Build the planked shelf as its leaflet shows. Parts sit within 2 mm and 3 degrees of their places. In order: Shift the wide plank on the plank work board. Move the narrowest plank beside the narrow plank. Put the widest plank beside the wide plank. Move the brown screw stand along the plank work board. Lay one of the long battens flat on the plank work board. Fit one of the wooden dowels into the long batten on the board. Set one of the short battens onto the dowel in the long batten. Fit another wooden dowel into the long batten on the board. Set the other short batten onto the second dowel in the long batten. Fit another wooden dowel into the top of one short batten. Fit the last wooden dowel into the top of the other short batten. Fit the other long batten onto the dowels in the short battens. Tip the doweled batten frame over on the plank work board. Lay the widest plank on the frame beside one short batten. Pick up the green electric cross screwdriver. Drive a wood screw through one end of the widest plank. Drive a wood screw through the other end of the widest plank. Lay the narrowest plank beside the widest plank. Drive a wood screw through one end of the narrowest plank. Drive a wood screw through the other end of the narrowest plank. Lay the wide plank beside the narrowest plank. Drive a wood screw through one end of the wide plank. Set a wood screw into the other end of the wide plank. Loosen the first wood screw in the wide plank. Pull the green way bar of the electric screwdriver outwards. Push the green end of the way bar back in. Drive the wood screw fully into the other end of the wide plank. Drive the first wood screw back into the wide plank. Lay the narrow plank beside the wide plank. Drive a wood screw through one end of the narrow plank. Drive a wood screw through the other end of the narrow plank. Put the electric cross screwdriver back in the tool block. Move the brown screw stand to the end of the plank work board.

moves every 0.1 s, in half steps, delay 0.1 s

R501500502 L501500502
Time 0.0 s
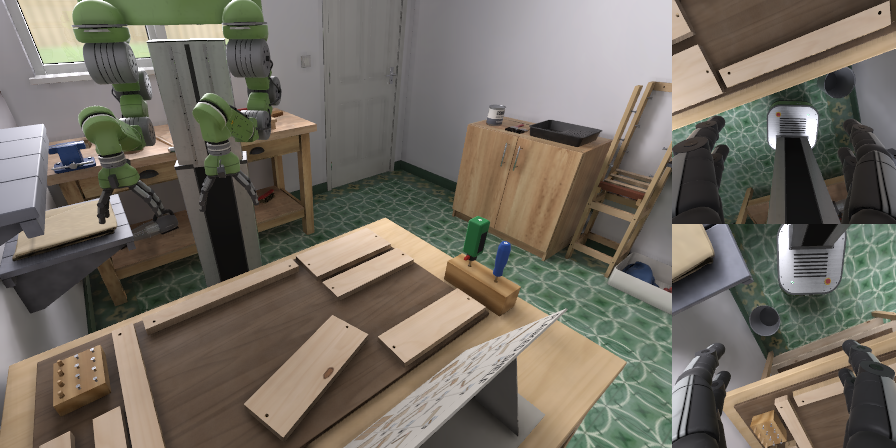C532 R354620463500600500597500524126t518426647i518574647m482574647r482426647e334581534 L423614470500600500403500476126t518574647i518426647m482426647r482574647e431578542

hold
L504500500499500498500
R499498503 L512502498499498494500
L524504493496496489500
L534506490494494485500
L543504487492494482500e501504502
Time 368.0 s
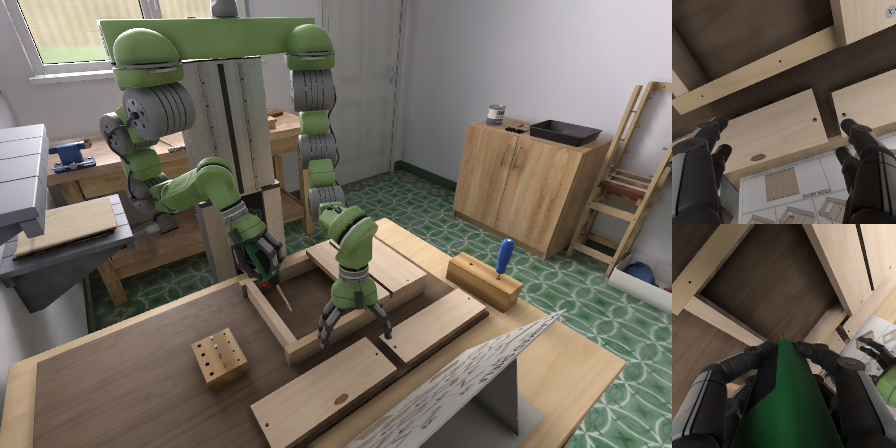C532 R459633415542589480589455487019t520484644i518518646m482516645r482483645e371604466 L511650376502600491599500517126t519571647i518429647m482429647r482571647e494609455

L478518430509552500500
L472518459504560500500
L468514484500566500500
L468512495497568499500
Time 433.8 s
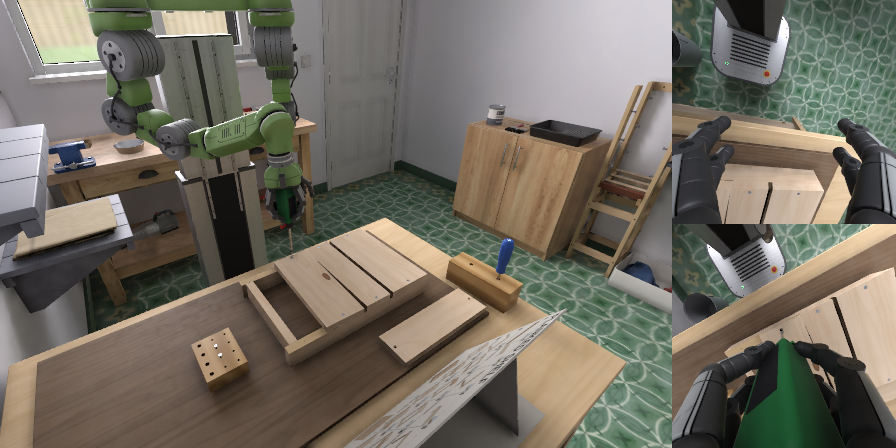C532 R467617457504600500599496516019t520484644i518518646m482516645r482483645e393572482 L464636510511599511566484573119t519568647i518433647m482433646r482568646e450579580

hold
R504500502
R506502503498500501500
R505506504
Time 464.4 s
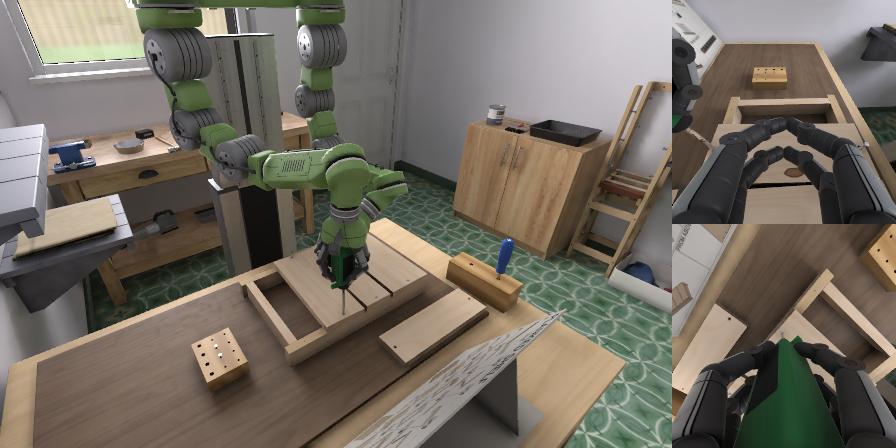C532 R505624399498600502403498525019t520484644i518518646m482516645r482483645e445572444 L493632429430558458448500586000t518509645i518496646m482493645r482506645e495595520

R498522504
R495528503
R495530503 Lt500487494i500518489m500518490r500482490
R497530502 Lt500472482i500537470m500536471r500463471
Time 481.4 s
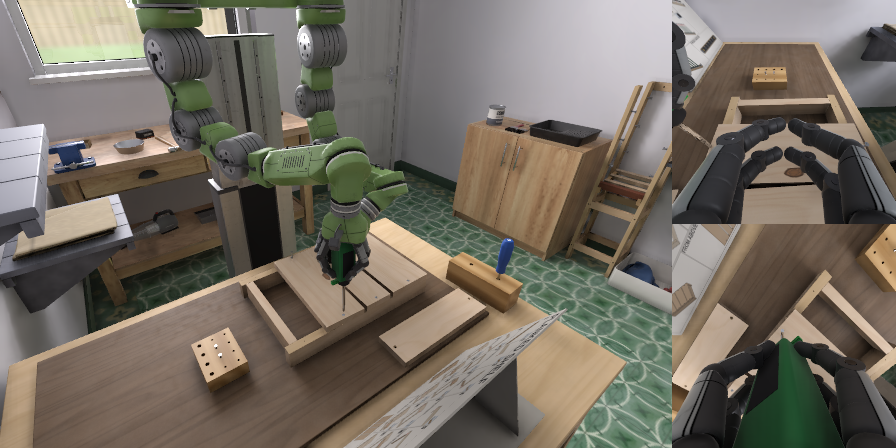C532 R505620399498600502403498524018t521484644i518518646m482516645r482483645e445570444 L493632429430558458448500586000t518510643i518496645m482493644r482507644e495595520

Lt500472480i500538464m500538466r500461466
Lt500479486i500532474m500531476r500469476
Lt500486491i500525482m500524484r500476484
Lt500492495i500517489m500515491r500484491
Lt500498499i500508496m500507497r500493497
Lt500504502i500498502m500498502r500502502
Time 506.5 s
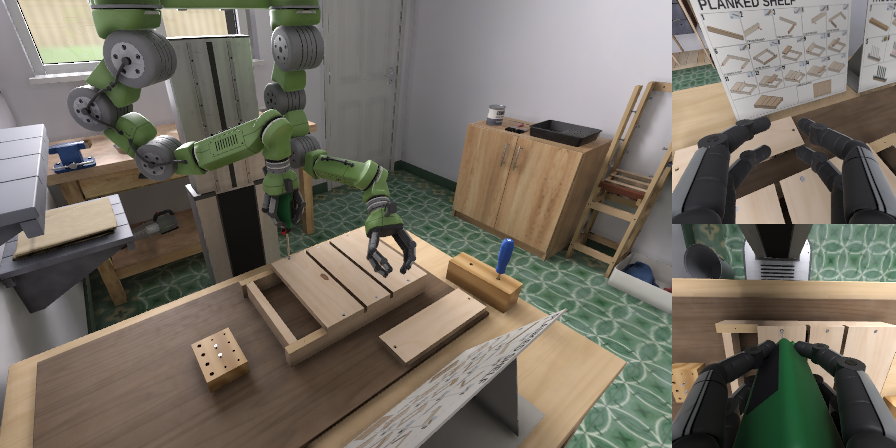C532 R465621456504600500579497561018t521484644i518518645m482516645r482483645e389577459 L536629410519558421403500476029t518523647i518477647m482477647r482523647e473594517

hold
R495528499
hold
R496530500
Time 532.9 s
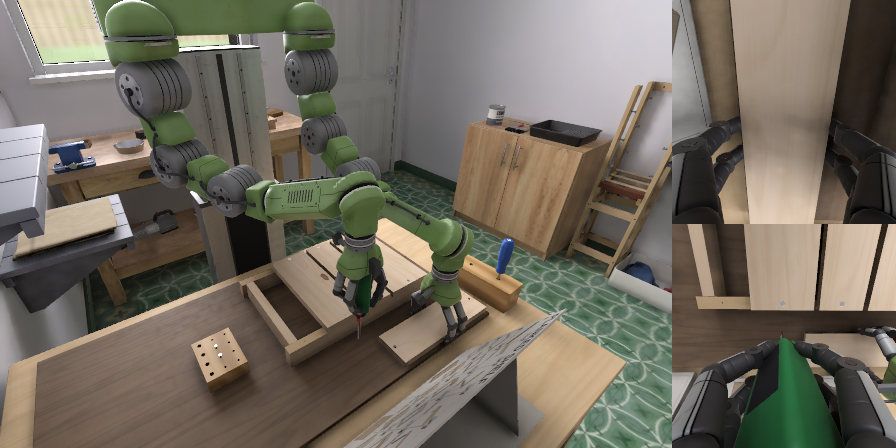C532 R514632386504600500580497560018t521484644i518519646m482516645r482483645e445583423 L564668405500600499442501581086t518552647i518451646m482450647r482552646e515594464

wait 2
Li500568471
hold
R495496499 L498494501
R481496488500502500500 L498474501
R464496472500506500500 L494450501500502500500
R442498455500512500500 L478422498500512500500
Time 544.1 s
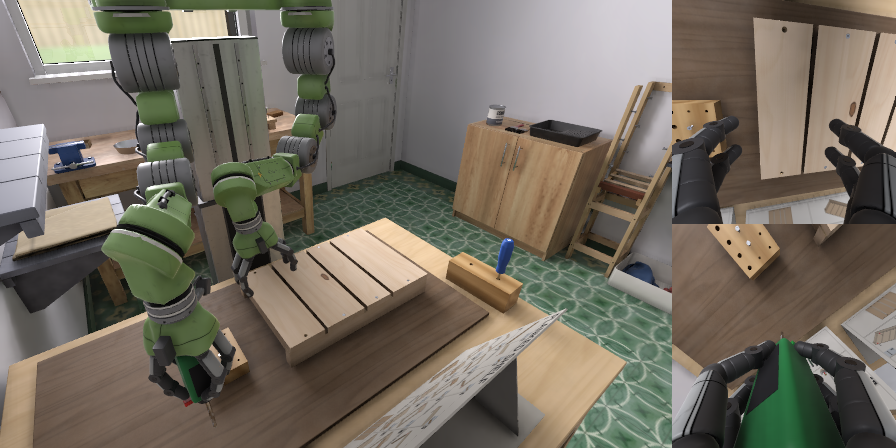C532 R449618329502600497600497495018t521484644i518519646m482516645r482483645e420569402 L460632409514598511580482557100t518558646i518441647m482442647r482558647e475581475

hold
L499498503
R500494504
B497501500
B488505500
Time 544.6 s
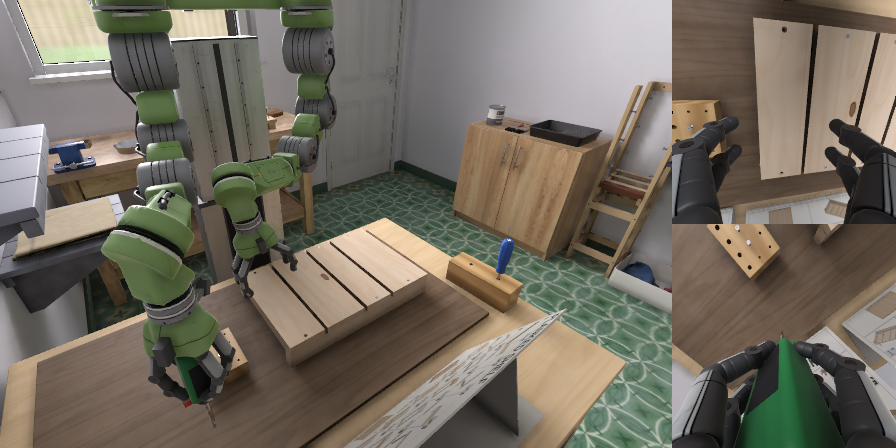C532 R449619329502600497600497495018t521484644i518519646m482516645r482483645e420569402 L460633409514598511580482557101t518558646i518441647m482442647r482558647e475581476

B475510500
B462515500
R498486517 B451519501
B443522501
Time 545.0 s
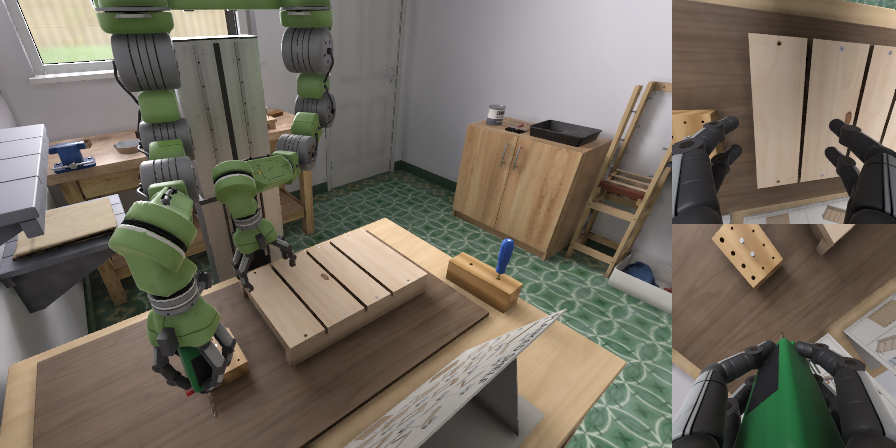C532 R447619336502600498600498495018t521484644i518519646m482516645r482483645e418569411 L458633417514598512580482557101t518558646i518441647m482442647r482558647e473581485

B439523501
B439523500
B442522501
B449520501
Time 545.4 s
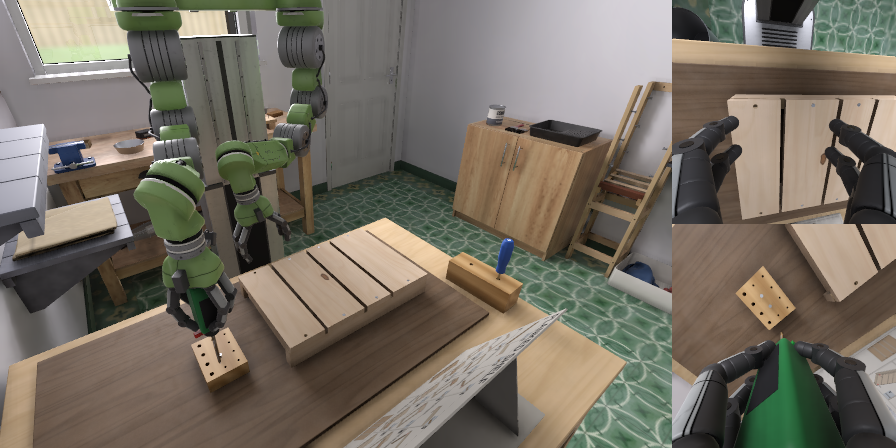C532 R441618364503600497600497495018t521484644i518519646m482516645r482483645e412569436 L452632445514598511580482557101t518558646i518441647m482442647r482558647e466581510

B458517501
B469513500
B482507500
hold
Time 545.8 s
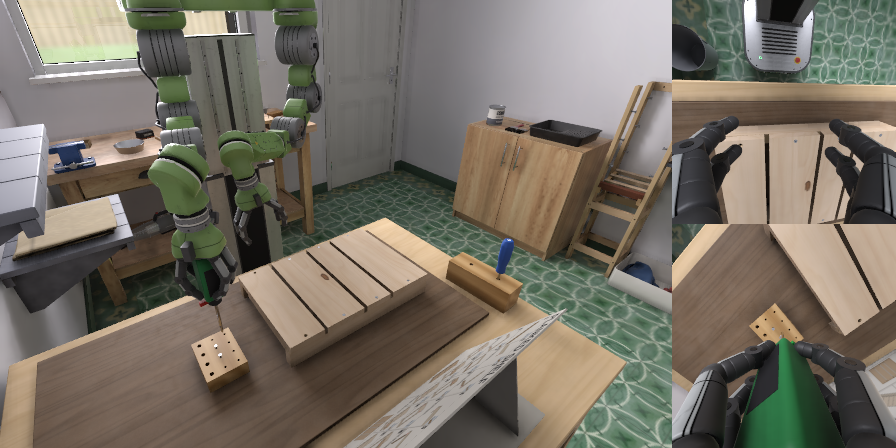C532 R437618383503600497600497495018t521484644i518519646m482516645r482483645e408569454 L447632463514598511580482557101t518558646i518441647m482442647r482558647e462581529

hold
hold
hold
hold
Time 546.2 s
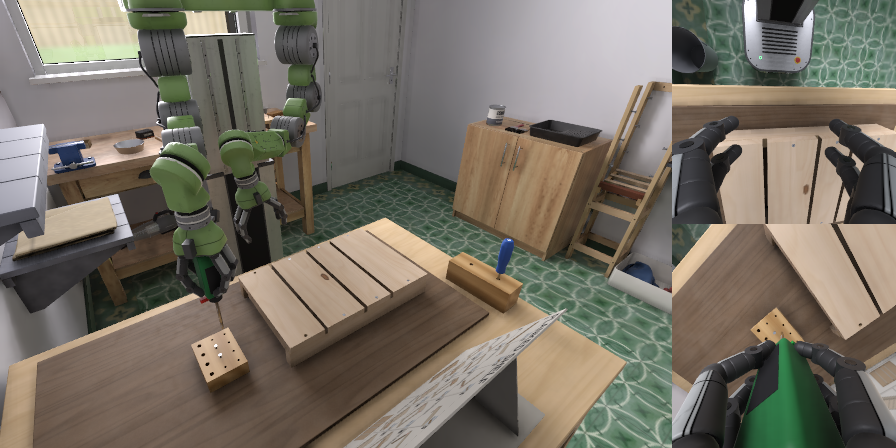C532 R437619383502600497600497495018t521484644i518519646m482516645r482483645e407569456 L447633464514598511580482557101t518558646i518441647m482442647r482558647e461581530

hold
hold
hold
hold
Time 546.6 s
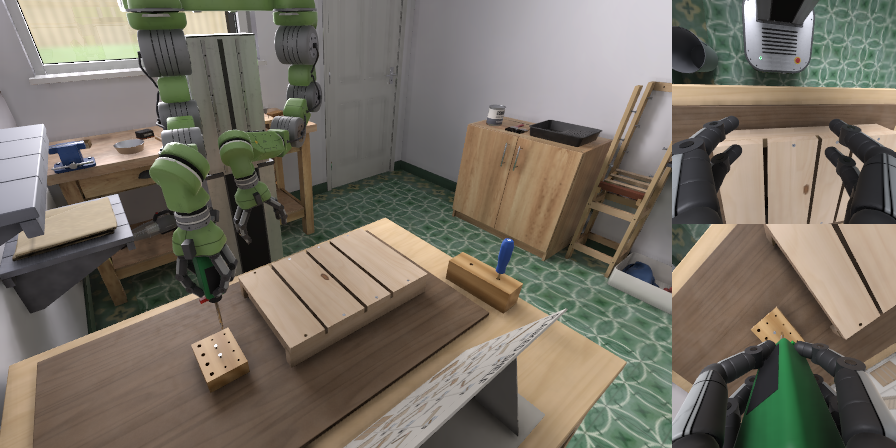C532 R437618384502600497600497495018t521484644i518519646m482516645r482483645e407569456 L447632464514598511580482557101t518558646i518441647m482442647r482558647e461581531

hold
R500506484
R498512471
R496518461501500497500
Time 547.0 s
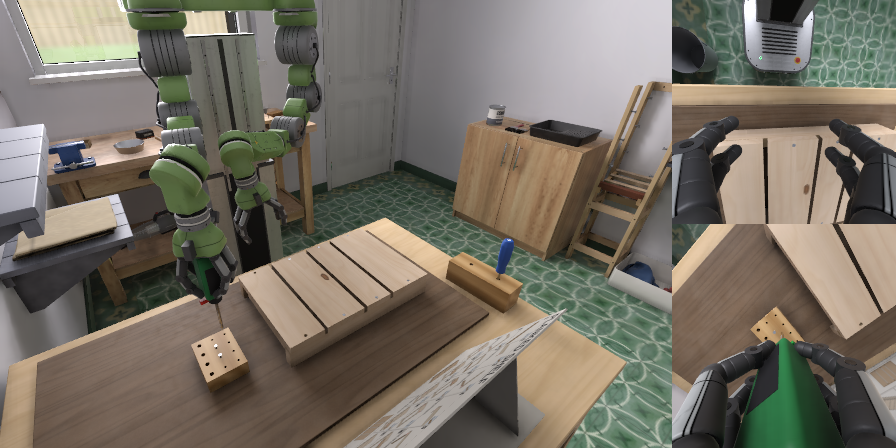C532 R437619382502600498600497495018t521484644i518519646m482516645r482483645e407569455 L447633464514598511580482557101t518558646i518441647m482442647r482558647e461581530

R496522461
R498524471
R500524488
R500516500
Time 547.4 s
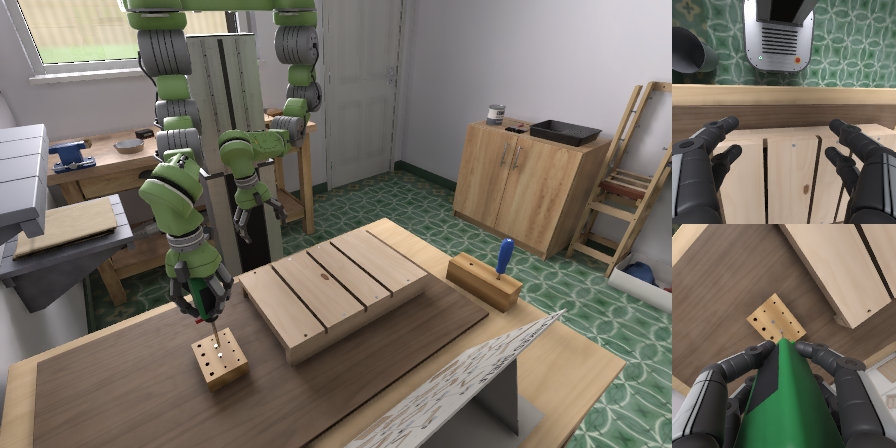C532 R436624374503600499600497495018t521484644i518519646m482516645r482483645e408568448 L447632464514598511580482557101t518558646i518441647m482442647r482558647e461581530

hold
hold
hold
hold
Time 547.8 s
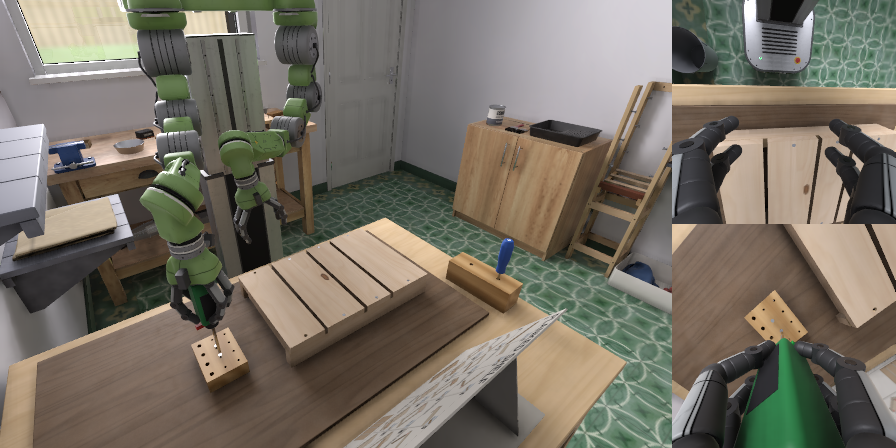C532 R436627374504600498600496495018t521484644i518519646m482516645r482483645e408569448 L447632464514598511580482557101t518558646i518441647m482442647r482558647e461581530

hold
R499504505
R497512506500502500500
R497514506500514500500
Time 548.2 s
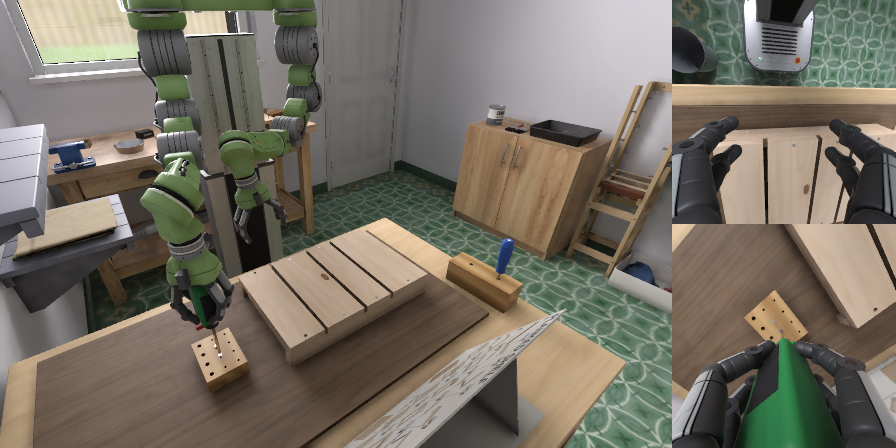C532 R436628374504600498600496495018t521484644i518519646m482516645r482483645e408569448 L447633464514598511580482557101t518558646i518441647m482442647r482558647e461581530

R499508505500528500500
R501504506500534500500
R501504506501532502500
R500504504501520502500
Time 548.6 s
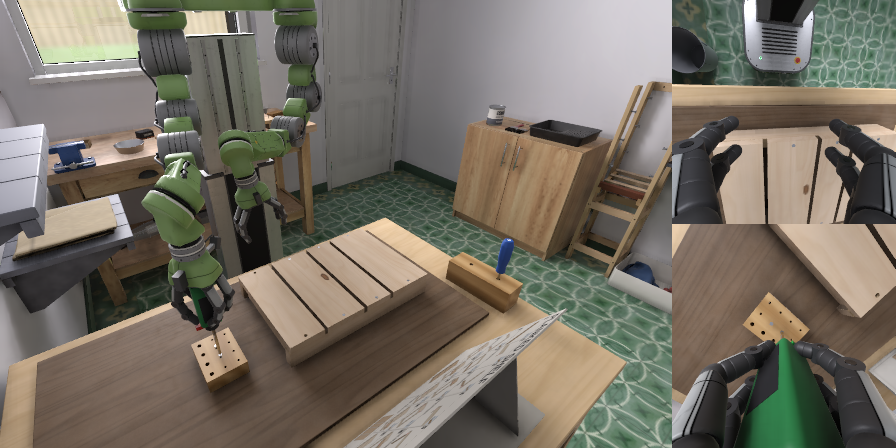C532 R436629374503600497597496477018t521484644i518519646m482516645r482483645e408569449 L447632464514598511580482557101t518558646i518441647m482442647r482558647e461581530

hold
hold
hold
hold
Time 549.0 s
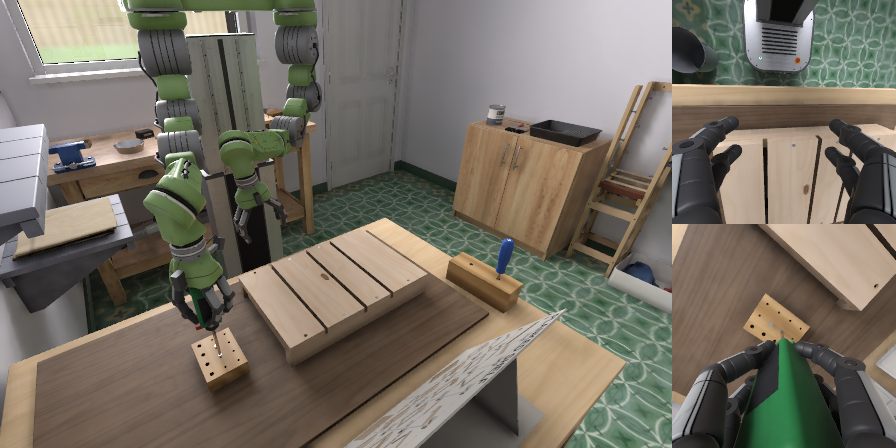C532 R436629374503600497596497471018t521484644i518519646m482516645r482483645e408569449 L447632464514598511580482557101t518558646i518441647m482442647r482558647e461581530

hold
hold
hold
R500500504 L503498505
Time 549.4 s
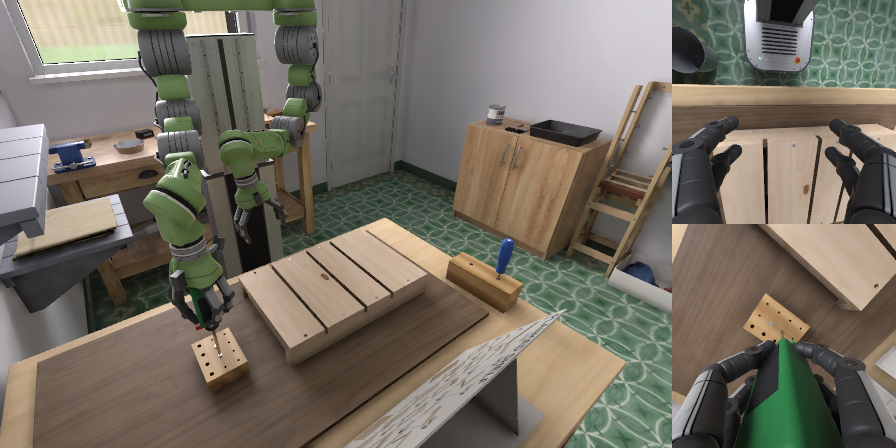C532 R436629374503600497596497471018t521484644i518519646m482516645r482483645e408569449 L447632464514598511580482557101t518558646i518441647m482442647r482558647e461581530

R500484504 L516498516500496500500
R500464504 L533500530500492500500
R502440503t497534478r500551457 L554500545500486500500
R507434505500502500500 L569498557500480500500
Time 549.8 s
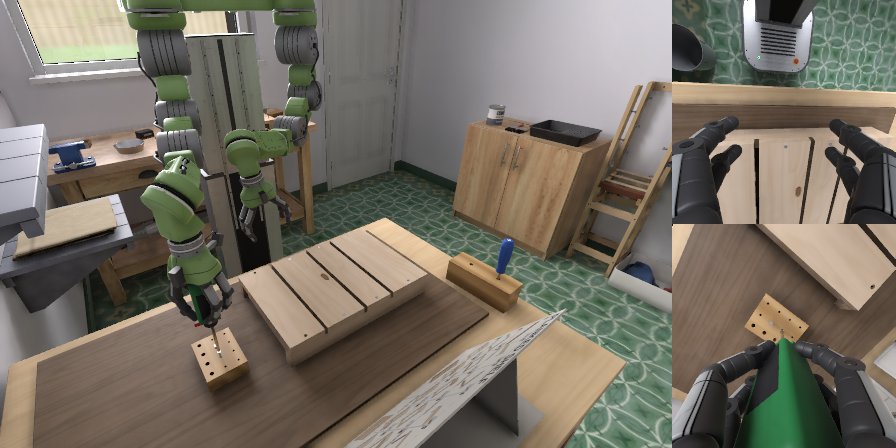C532 R435625374503600497596497471018t521484644i518519646m482516645r482483645e408568449 L451633467514598511578482560101t518558646i518441647m482442647r482558647e463581533

R538444506 L573498560500478500500
R572458505501500497500 L566498555500480500500
R600468505 L552500542499486498500
R608472508501500497500 L538500531501490497500
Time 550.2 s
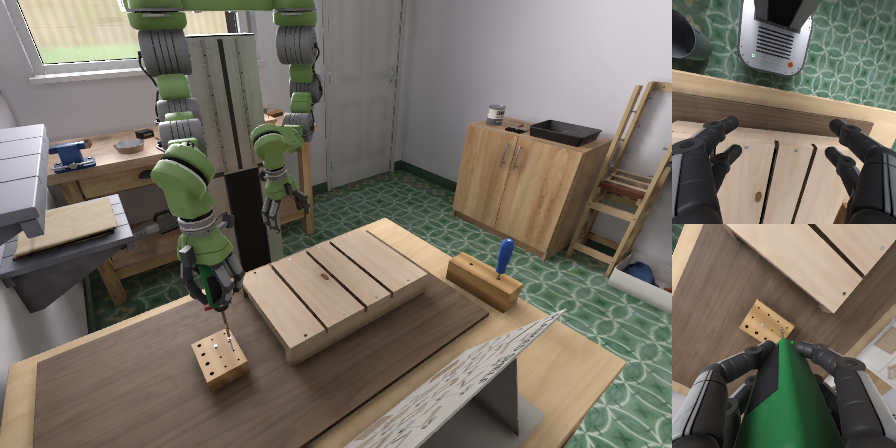C532 R445615375504600498596496471018t521484644i518518646m482516645r482483645e411562447 L465632479511599513568483571101t518558646i518441647m482442647r482558647e468582545

R611470513 L522500518
R608468519
R601470528
R591474534500500500500e553472500
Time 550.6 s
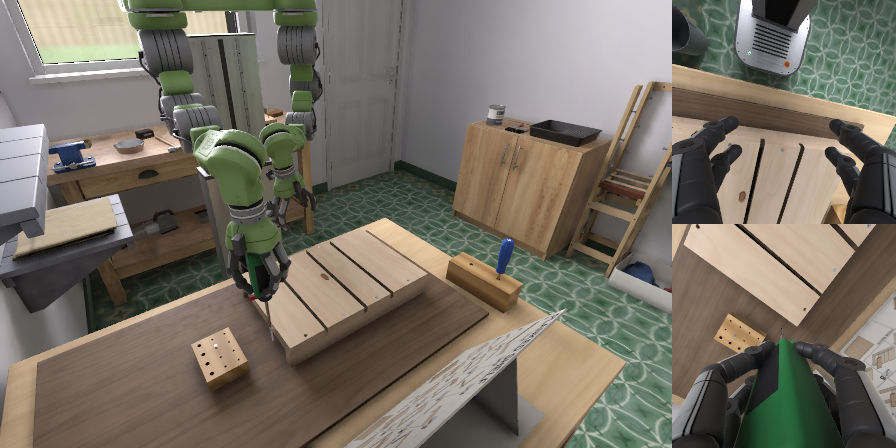C532 R468610377504600498596496471018t521484644i518519646m482516645r482483645e423554444 L469632481512598514566482573101t518558646i518441647m482442647r482558647e469582549

R576484533499500503500e547482501 Le501494497
R557498527e538488502
R533512518
R512522509
